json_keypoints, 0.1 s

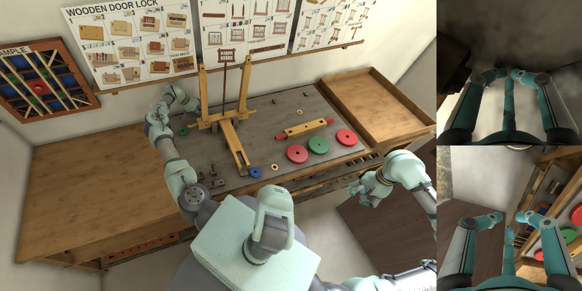R 475 -230 986, 1 0 -100, 72 70 0, 28, tips 0 -22 147, 19 11 146, -19 11 146. L 552 608 840, 50 -33 -80, -31 79 -52, 9, tips 0 12 146, 11 -6 147, -11 -7 147. Base. Camera -107 29 1780, 46 32 -83, 59 -80 2
{"right": {"points": [473.3, -229.0, 1106.4, 457.4, -246.2, 986.3, 491.6, -212.8, 986.5], "thumb": [0.0, -21.8, 146.6], "index": [18.7, 10.9, 146.4], "middle": [-19.1, 11.0, 146.3]}, "left": {"points": [491.4, 647.5, 935.8, 547.4, 619.3, 832.4, 556.4, 596.1, 847.8], "thumb": [0.0, 12.3, 146.5], "index": [11.1, -6.2, 146.9], "middle": [-11.1, -6.6, 147.0]}, "base": [0.0, 0.0, 0.000]}

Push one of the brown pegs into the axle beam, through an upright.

{"right": {"points": [473.6, -229.1, 1106.3, 457.5, -246.3, 986.2, 492.0, -212.6, 986.4], "thumb": [0.0, -21.8, 146.3], "index": [19.0, 11.5, 146.4], "middle": [-19.3, 11.2, 146.4]}, "left": {"points": [489.8, 648.3, 934.8, 545.2, 621.2, 830.6, 555.1, 595.8, 847.4], "thumb": [0.0, 16.3, 147.6], "index": [11.5, -6.3, 147.1], "middle": [-11.0, -6.7, 147.1]}}
